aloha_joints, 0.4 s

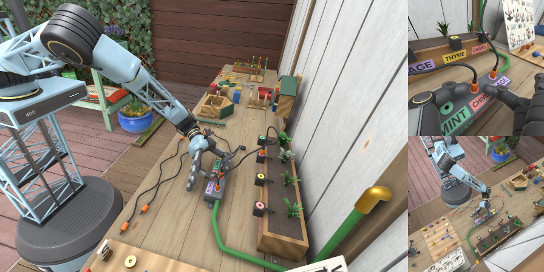R joints 12 67 38 94 48 -76 48, 938 29 55, 75 -55 -38, -60 -80 -1, 25, tips 0 -26 158, 30 122 159, 0 23 160, -30 123 159. Torso joints 542. Camera 1020 -504 586, -23 79 -56, 95 31 5
[0.204, 1.177, 0.667, 1.647, 0.835, -1.330, 0.840, 0.17, 0.000, -0.026, 0.158, 0.030, 0.122, 0.159, 0.000, 0.023, 0.160, -0.030, 0.123, 0.159, 0.542]

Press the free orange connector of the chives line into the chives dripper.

[0.207, 1.129, 0.743, 1.671, 0.999, -1.303, 0.750, 0.17, 0.000, -0.025, 0.158, 0.030, 0.124, 0.157, 0.000, 0.023, 0.160, -0.030, 0.125, 0.157, 0.542]
